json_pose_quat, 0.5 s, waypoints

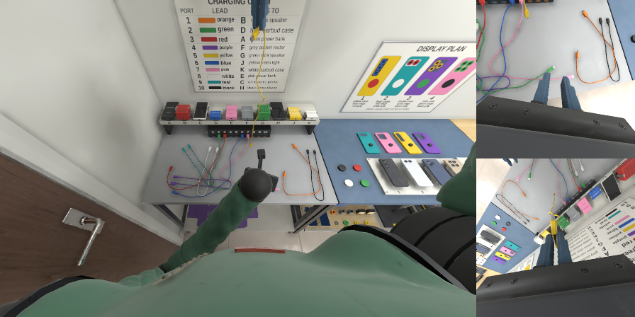R 654 -157 1400, 12 -10 -99, 64 77 0, 8. L 431 -162 983, 53 -33 -78, -53 -85 0, 21. Base. Head -9 54. Camera 130 -15 1550, 57 -9 -82, -16 -99 0
{"right": {"position": [0.654, -0.157, 1.400], "rotation": [0.075, 0.339, 0.938, -0.025], "gripper": 0.008}, "left": {"position": [0.431, -0.162, 0.983], "rotation": [0.090, 0.908, -0.259, 0.316], "gripper": 0.021}, "base": [0.000, 0.000, 0.000], "head": [-0.164, 0.948]}

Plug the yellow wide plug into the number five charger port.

{"right": {"position": [0.654, -0.156, 1.400], "gripper": 0.000}, "left": {"position": [0.511, -0.170, 1.104], "rotation": [0.252, 0.814, -0.336, 0.402]}}
